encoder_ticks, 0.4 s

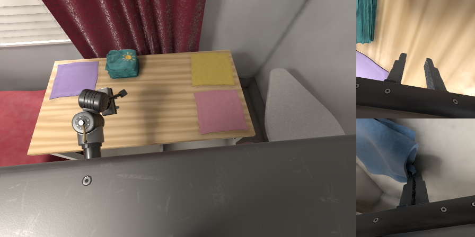R joints 18 2 -114 65 20 -90 -104, 237 -87 715, 44 -41 -80, -12 85 -51, 3. L joints 3 0 5 111 -21 -85 -68, 509 260 960, 47 0 -88, -88 -9 -46, 35. Torso joints 944. Base. Camera 109 -5 1616, 40 -4 -91, -9 -100 0
2252,2073,748,2790,2277,1025,867,3,2078,2045,2105,3306,1806,1079,1274,35,944,0,0,2048

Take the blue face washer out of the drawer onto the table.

2279,2101,723,2879,2286,970,875,4,2078,2044,2107,3306,1805,1080,1272,35,944,0,0,2048
